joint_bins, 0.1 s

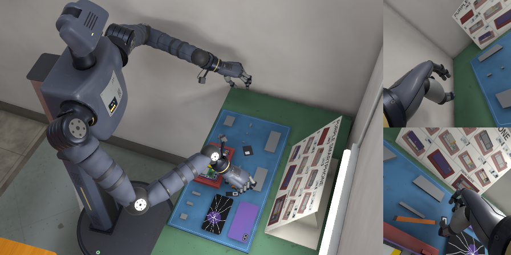R joints 38 13 -57 83 5 -74 59, 594 -36 41, 4 0 -100, 100 -7 4, 32, tips 16 13 115, 16 78 109, 6 44 74, -10 40 66, -21 39 59. L joints -14 55 0 120 13 -44 36, 509 396 151, 40 15 -90, -91 3 -40, 39, tips 15 -20 125, 23 -74 125, 6 -74 125, -10 -40 66, -21 -39 59. Torso joints 825. Camera 719 -955 1548, -20 60 -78, 96 26 -5

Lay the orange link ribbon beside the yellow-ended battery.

128 130 127 130 131 130 123 55 129 132 128 129 124 128 128 128 128 128 128 128 128 128 128 128 128 128 128 128 128 128 105 128 128 128 128 128 128 128 128 128 128 128 128 128 128 128 128
